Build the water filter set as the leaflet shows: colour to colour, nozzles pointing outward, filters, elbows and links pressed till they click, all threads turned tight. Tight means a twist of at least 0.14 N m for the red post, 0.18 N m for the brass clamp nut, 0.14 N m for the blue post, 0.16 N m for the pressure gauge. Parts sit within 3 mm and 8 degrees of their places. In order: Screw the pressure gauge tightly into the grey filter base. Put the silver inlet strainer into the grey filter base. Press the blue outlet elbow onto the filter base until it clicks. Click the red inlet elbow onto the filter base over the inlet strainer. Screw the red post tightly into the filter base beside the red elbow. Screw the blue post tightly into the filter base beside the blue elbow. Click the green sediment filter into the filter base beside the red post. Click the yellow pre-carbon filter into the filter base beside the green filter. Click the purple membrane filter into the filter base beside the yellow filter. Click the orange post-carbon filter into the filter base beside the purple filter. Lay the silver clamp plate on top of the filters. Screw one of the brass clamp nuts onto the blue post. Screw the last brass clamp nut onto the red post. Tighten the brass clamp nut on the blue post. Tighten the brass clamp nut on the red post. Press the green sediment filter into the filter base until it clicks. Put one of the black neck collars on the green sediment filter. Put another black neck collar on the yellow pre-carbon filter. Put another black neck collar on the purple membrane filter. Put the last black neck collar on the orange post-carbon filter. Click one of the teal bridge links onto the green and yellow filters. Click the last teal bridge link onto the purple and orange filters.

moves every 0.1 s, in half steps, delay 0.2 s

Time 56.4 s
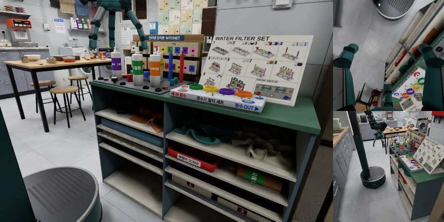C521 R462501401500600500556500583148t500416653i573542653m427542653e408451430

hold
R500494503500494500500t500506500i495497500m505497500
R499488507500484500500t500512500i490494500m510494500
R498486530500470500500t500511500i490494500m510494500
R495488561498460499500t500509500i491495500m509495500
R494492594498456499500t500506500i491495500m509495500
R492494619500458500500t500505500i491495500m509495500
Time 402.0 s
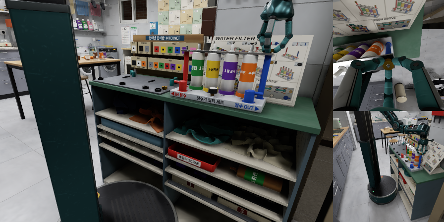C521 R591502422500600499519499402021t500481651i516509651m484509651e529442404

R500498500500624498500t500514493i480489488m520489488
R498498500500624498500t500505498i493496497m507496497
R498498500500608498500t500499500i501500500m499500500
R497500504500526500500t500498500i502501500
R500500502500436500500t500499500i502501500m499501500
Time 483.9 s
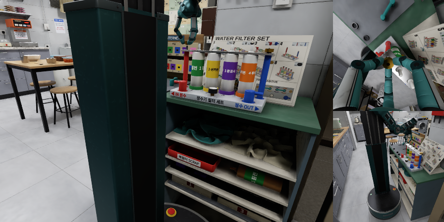C521 R523497466500600500597500477020t500480652i516509651m486508653e527448398

R500520497t501522488i479479483m516490490
R500526497t501524486i476478481m519488488
R498526499t501524487i475478480m521487487
Rt501524487i477478482m521487488
R500514497t501524487i477478481m517489489
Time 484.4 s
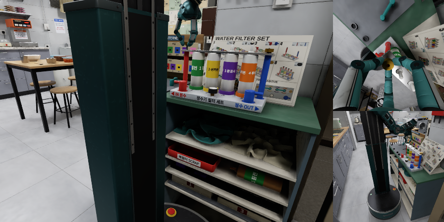C521 R523499466500600501597500477020t500480651i516509650m486508652e527448398

Rt501524487i477478481m516490490
Rt501526485i478478481m513491491
Rt502514493i486493492m512490492
Rt502516491i484491489m514489490
Rt502516491i483491488m515489490
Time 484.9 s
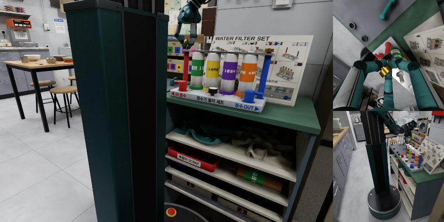C521 R523502466500600500597500477002t500488648i506504646m493504649e527448397

Rt502516490i482491487m515489489
Rt502516490m514489489
R500496497500532500500t502516490m514489489
R498496496500576500500t502516490m514489489
R498496496501604498500t502516490i482490486m514489489
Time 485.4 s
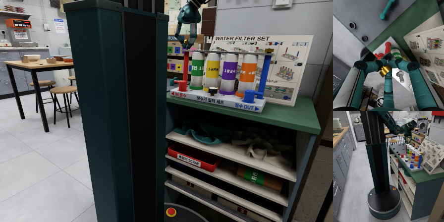C521 R523502466500600500597500475001t500488649i506504647m493504650e527448397

R497496497503612500500t502516490m514488489
R497496497503614500500t502516491m513488490
R496496499503614500500t501515492i484491488m511490492
R497496500502582501500t501507496i493496495m505495496
R496496502503538500500t500500499i501500500m499500500
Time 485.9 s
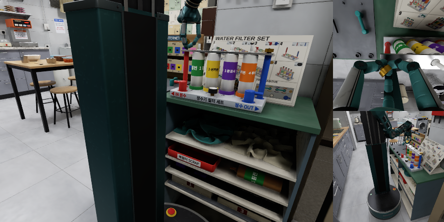C521 R523502465500600499538499408001t500488649i506503646m494504650e522456386

R499498502501510498500t500500499i501501500m499501500
Rt500499500i501501500m499501500
R500496503500466500500t500499500i501501500m498501500
R500494503500416500500t500497500i503502500m497502500
R503494503500386500500t500490502i510506503m487508501
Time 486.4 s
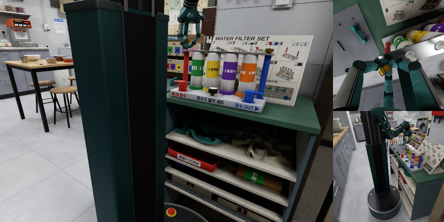C521 R523502465500600500514500401006t500485649i508505647m492505650e519458383

R503496503500378500500t500489502i513507504m486508501
R500498503500376500500t500491502i510506504m490506502
R500500503500376500500t500498502i504502503m498501502
R500500500500376500500t500503501i499499501m502499501
R500498500499378502500m504498500
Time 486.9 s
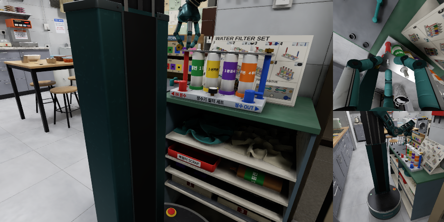C521 R523501466501600500592499461034t500474652i521512651m478513652e525452393

R499498502499412502500t500505500i496498500m504497500
R499498502500460503500t500502499i498499499m503498499
R500502500500526500500t500508497i490494496m510494495
R501500498500584500500t500502500i499499500m501499500
R501500496500616500500t500507498i492495497m509495496
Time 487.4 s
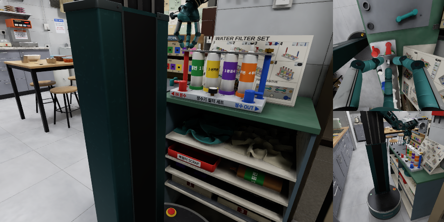C521 R523501466500600500595500531024t500479652i517510652m483510652e527440407

R500498497500622500500t500497502i504502503m496502503
R498500499500624500500t500498501i503502502m496502502
R497500500500624500500t500496501i505503502m494504502
R498500499500624500500t500492501i508504501m492505501
R498500499503620500500i507504500m493504500
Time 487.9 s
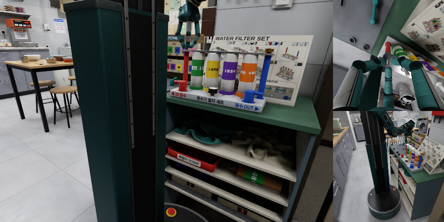C521 R523501466500600499575500434020t500481652i516509652m485509652e525452392

R498500499503552500500
R498500499500456500500t500498500
R500502500498396499500
R500502503500378500500
R500500503502376501500
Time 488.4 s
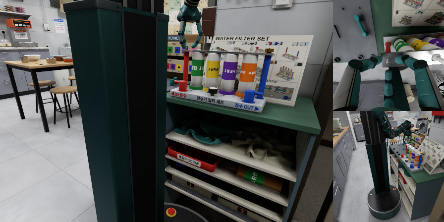C521 R523501466500600500548499412036t500474653i523513652m477513652e521456386

R502498501502376501500t500502500i499500500
R500498500500376500500t500506500i496498500m504498500
R499498502499378502500
R499498502499412502500t500505500i496498500m504498500
R499498502499460502500i496498500m504498500
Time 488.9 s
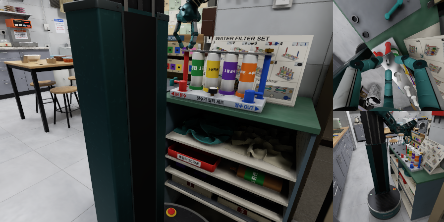C521 R523501466500600501600499505031t500477653i521512652m479512652e527446400

R500500500500526500500t500505498i494497498m506497498
R501500498500584497500t500501500i499500500m500500501
R501500496500616500500t500499500i500500501m500500501
R500500497502624501500t500498501i501500501
R498500499502624501500
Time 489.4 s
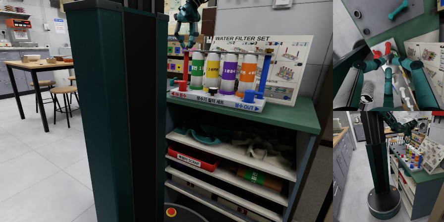C521 R523501466501600500600499495020t500482652i516509652m483510652e527444402

R497500500500624500500t500499500i501500500
R498500499500624500500t500493500i505503500m495503500
R498500499500620500500i506503500m494503500
R497500500502552501500
R497500500500456500500
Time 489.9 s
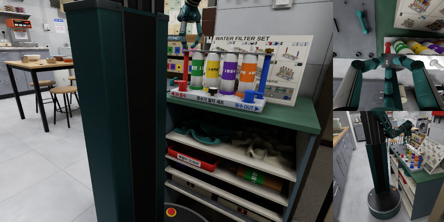C521 R523501466500600499539499408028t500477653i519511653m481511653e522456387

R501502498500396500500
R502500501500378500500
R502500501500376500500
R500498503502374501500t500502500i499499500m502499500
R499498502500376503500t500505500i495497500m505497500
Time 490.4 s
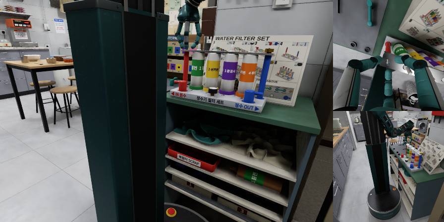C521 R523501466501600500581499441036t500474653i523513653m477513653e524454390

R499498502500378500500t500505500
R500498500500412500500t500505500i495497500m505497500
R500498500499460502500t500505498i494496497m507496497
R500500500t500501500i499499500m502499500
hold
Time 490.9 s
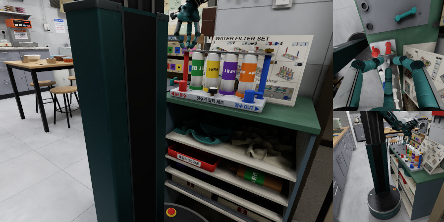C521 R523501466500600500595500532024t500480653i517510653m483510653e527441406

Rt500499501m498501501
R500500500501536498500
R500500500501584498500
R500502497500614500500
R500500497502622501500
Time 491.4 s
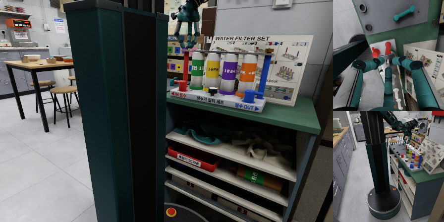C521 R523501466501600500599499516022t500480653i517510653m484509653e527441406

R500500497502624501500
R498500499500624500500m499501500
R497500500500624500500t500494500i506503500m494503500
R497500500502622501500t500493500m494504500
R497500500502552501500i505503500
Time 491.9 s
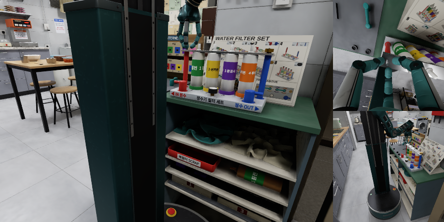C521 R523501466500600499559499419023t500480653i517510653m483510653e523454389

R498500499500456500500
R503500500498396499500
R502500501500378500500
R500500503502376501500
R500500503502376501500t500502500i498499500m502499500
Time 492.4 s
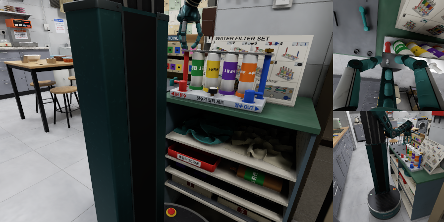C521 R523501466501600500566499425036t500474653i522513653m477513653e522455387

R499498502500376500500t500505500i495497500m505497500
R499498502499378502500t500505500
R500498500499412502500t500505500i496497500m505497500
R500498500499460502500t500505498i493496497m507496497
R500500500500526500500t500501500i499499500m501499500
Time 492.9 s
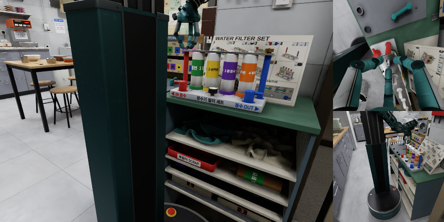C521 R523501466500600500597500524026t500478653i518511653m481511653e527443404

R500500500500584500500t500501500
R500500497500616500500i502501501m498501501
R500500497500622500500
R500500497500624500500
R498500499500624500500t500498500i501501500m499501500
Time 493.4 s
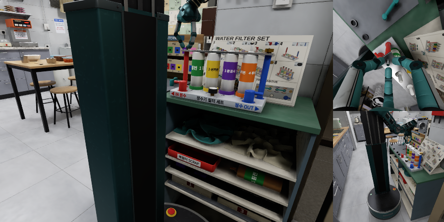C521 R523501466500600500596500473021t500481652i516509653m484509653e527447399

R498500499500624500500t500493500i506503500m494503500
R497500500501620498500t500493500
R497500500503552500500t500495500i505503500m495503500
R497500500502456501500
R501502498500396500500
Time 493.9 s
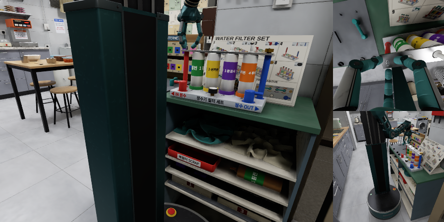C521 R523501466500600500523500403033t500475652i521512652m479512652e520457385

R502500501500378500500
R502500501500376500500
R500498503500376500500t500501500i499499500m501499500
R499498502500376500500t500505500i496497500m504497500
R499498502499378502500
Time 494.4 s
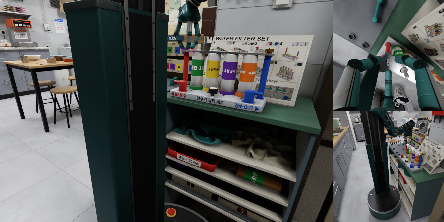C521 R523501466501600500592499461036t500474652i523513653m477513653e525452393

R500498500499412502500t500505500i496497500m504497500
Rt500503499i495497498m505497498
R500502500500526500500t500500501i499500500m501500500
R501502498500582500500t500503499i495497498m505497498
R500500497500614500500t500512495i486492493m514492493
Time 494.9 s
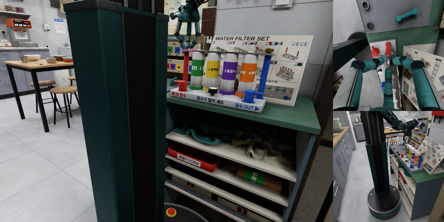C521 R523501466500600500595500531022t500480652i517510652m483510652e527440407

R500498497500624500500t500501500i501500500m499500500
R498500499500624500500i504502503m496502503
R498500499502624501500t500492503i508505504m492505504
R498500499500624500500t500491501i509505502m491505502
R497500500500620500500t500492500m493504500
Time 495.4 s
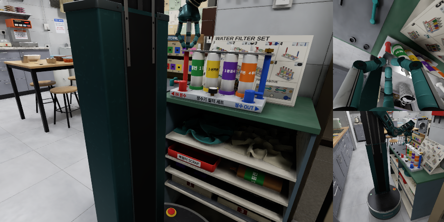C521 R523501466500600499575499434018t500482652i515509652m485508652e525452392

R497500500503552500500t500495500
R498500499503458500500
R501502498498396499500i501501500
R502500501500376500500
R502500504500374500500
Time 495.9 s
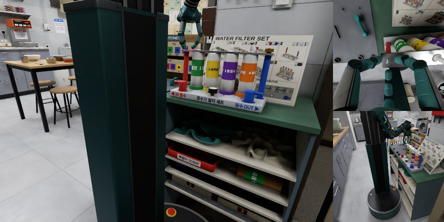C521 R523501466500600500548500412035t500474652i522513653m478513652e521457385

R500498503500376500500t500501500i498499500
R499498502499376502500t500505500i495497500m504498500
R500498500499378502500
R500498500500412503500t500505500i496497500
R497498500500460503500t500501500i499499499
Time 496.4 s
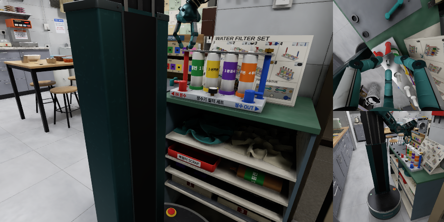C521 R523501466500600500600500505031t500477653i520511653m479512652e527446400

Rt500507497i490495495m508495496
Rt500502500i499499500m502499500
Rt500507498i492495497m507496497
R502500501500536497500t500513494i485491491m515491491
R502502501500584497500t500498501i503502502m498501502
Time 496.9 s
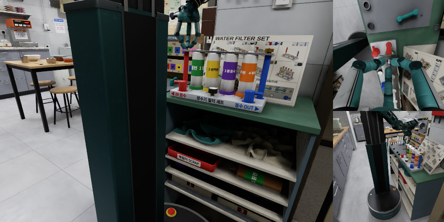C521 R523501466499600500594501533017t500483651i514508651m485509651e527440407

R501502498500616500500t500493503i509505504
R501500496502624501500t500491504i511506505m491505506
R500500497502624501500t500496501i505503502m496502502
R497500497502624501500
R497500500500624500500t500495500i505503500m495503500
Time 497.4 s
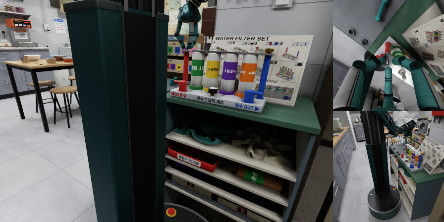C521 R523501466500600500588500453022t500481653i517510653m484509653e526450395

R497500500500620500500t500494500m494503500
R497500500502552501500
R498500499500456500500
R503500500498396499500t500499500
R502500501500378500500
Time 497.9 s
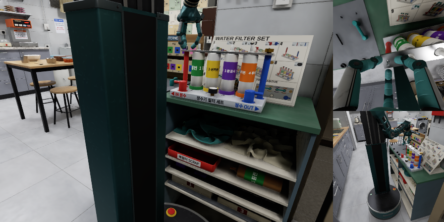C521 R523501466500600500530500405034t500474653i522513653m478513653e520457385

R500500503502376501500
R500500503502376501500t500501500i498499500m502499500
R499500502500376500500t500505500i495497500m506497500
R500498500500376500500
R500498500499410502500t500505500i496498499
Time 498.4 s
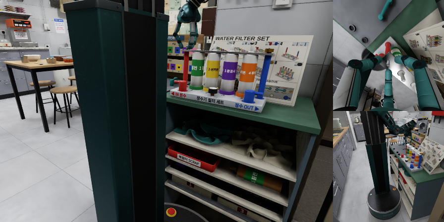C521 R523501466501600500598499482034t500475653i521512653m478513653e526449396

Rt500504498i494496497m507496497
R500500500500528500500t500501500i499499500m501499499
R500500500500584500500t500501501
R500500497500614500500t500500501
R500498497500622500500
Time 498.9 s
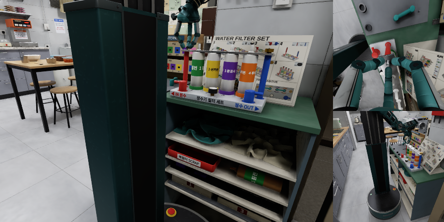C521 R523501466500600500599500516020t500481652i515509652m485508652e527441406

R500500497500624500500
R498500499502624501500t500499500i501500500m499501501
R497500500502624501500t500493500i506503500m494504501
R497500500500620500500t500493500i506504500m493504500
R497500500501552498500
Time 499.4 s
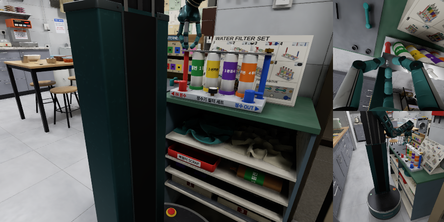C521 R523501466500600500559500419022t500480653i517510653m483510652e523454389

R498500499501458498500
R501502498500396500500
R502500501500378500500
R500500503500376500500
R500498503499374502500t500501500i498499500m501500500
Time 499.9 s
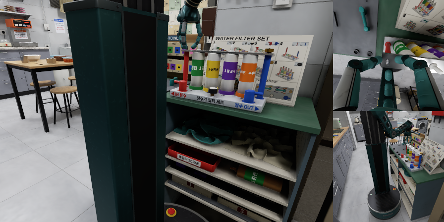C521 R523501466501600500566500425036t500474653i523513653m477513652e522455387

R499498502499374502500t500505500i495497500m504498500
R499498502499378502500
R498498499500412503500t500505500i495497500m504498500
Rt500503500m504498500
R500500500500526500500t500505498i493496497m506497498
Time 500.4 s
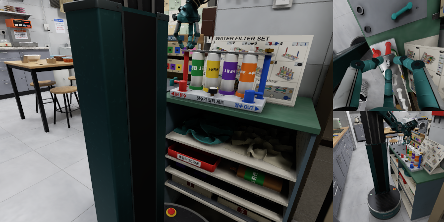C521 R523501466500600500597500525028t500478653i519511653m480512652e527443404

R502500501500584497500t500501500i500500499m502499500
R500502497500616500500i501501500
R500500497502624501500
R500500497500624500500
R498500499500624500500t500499500i502501500m499501500
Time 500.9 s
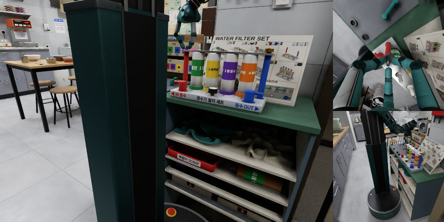C521 R523501466500600500596500473021t500481652i516509652m483510652e527447399

R498500499500624500500t500493500i506504500m494503500
R497500500502620501500
R497500500503552500500
R498500499501456498500
R501500498498396499500
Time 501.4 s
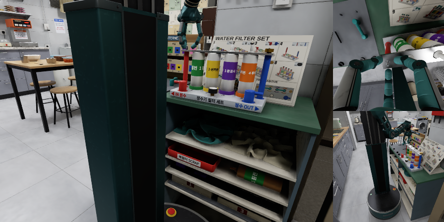C521 R523501466500600500523500403033t500475653i521512652m479512652e520457385

R502500501499378502500
R500500503499376502500
R500500503502374501500t500501500m501500500
R499498502502374501500t500505500i496498500m504498500
R499498502500378500500
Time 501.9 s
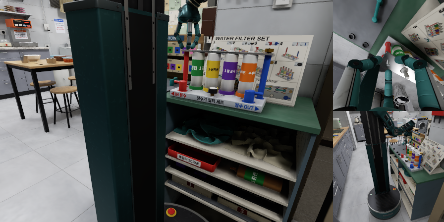C521 R523501466501600500592499461035t500474653i522513652m478513652e525452393

R499498502499412502500t500505500m504498500
R500498500499460502500t500501500i499500500m501499500
Rt500508497i491495496m509495496
Rt500501500i498499500m502499500
R498500499500502500500t500507497i492495496m508495496
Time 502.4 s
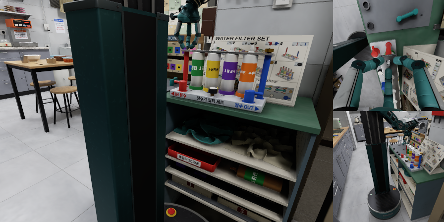C521 R523501466500600500594500533026t500480652i519511652m482511652e527440407

R500500500500536500500t500497501i502501502m498501502
R502502501500584500500
R501502498500614500500t500496502
R500500497500622500500m498501501
R498498496500624500500
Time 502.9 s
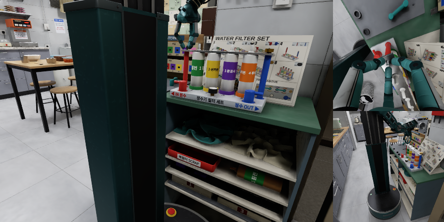C521 R523501466500600500600500495019t500481652i515509652m485509652e527444402

R497498497500624500500t500499500i501501500m498501500
R497500500500624500500t500494500i506504500m494504500
R497502500503620500500t500493500m493504500
R497500500503554500500i505503500m495503500
R498500499500458500500
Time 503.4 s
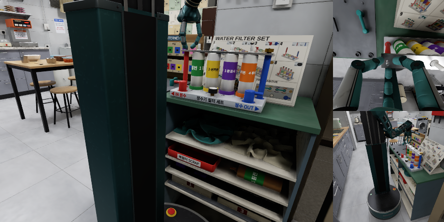C521 R523501466500600499540499408028t500477652i519511652m481511652e522456387

R503500500498396499500
R502502501500376500500
R500500503500374503500
R500498503499376502500t500501500i499500500m501500500
R500498503500376500500t500505500i496498500m504498500
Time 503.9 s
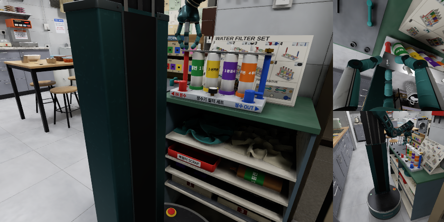C521 R523502466501600500581499442036t500474652i523513652m477513652e524454390

R499498502500378500500
R498498499500412503500t500505500i496498500m504498500
Rt500501500i499499500
R500500500500526500500t500508497i491495496m510494496
R502500501500582497500t500502500i498499500m502499500
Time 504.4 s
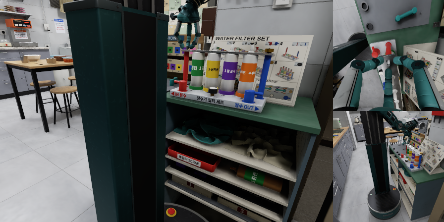C521 R523501466499600500595501532026t500479652i519511652m481511652e527441406

R501500498500616500500t500508497i491495496m509495496
R500500497502624501500t500497502i503501502m497502502
R500500497500624500500
R497500497500624500500t500495502
R497500500500624500500t500492500i507504501m492504501
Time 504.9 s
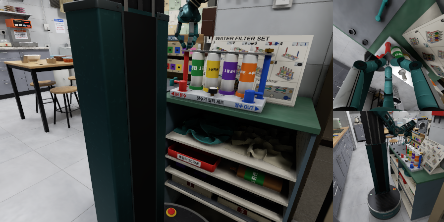C521 R523501466500600500588500453015t500484652i514508651m487508651e526450395

R497500500502620501500t500493500i507504500m493504500
R497500500503552500500
R498500499501458498500
R501502498498396499500
R502500501499376502500
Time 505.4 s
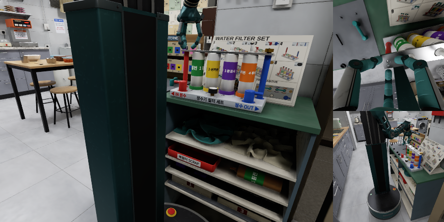C521 R523501466500600500530500405035t500474653i522513652m478513652e520457384

R500500503500374503500
R500498503502376501500t500502500m501500500
R500498500500376500500t500506500i496498500m504498500
R500498500500378500500
R499498502499412502500t500505500i496498500m504498500
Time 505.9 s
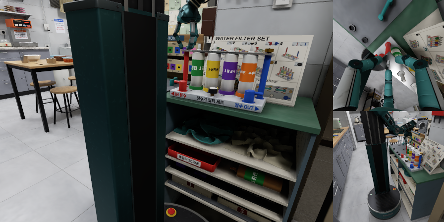C521 R523502466500600501599500483035t500475653i523513652m478513652e526449396

R499498502499462502500i496498500m504498500
R500500500500526500500t500505498i495497498m505497498
R501500498500582500500t500500499i500500501m501500500
R500500497500614500500t500499500i499500500m500500501
R500500497500624500500i500500501m499500501
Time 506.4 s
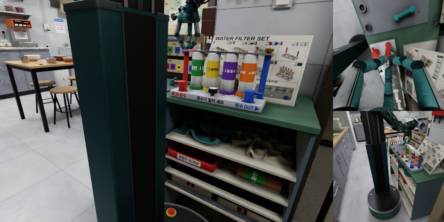C521 R523502466500600500599500517020t500483652i517510651m484509652e527441406

R498500499500624500500
R498500499500624500500t500498500i501500500m499501500
R498500499500624500500t500493500i506503500m494503500
R497500500503620500500
R497500500503552500500
